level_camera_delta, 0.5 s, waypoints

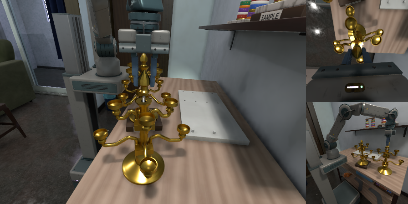R -18 126 367, 0 100 0, 100 0 -1, 31. Base. Camera 439, 2 45 89, 100 -3 0

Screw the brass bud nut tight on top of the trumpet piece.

R500506500500500500469 B500500500
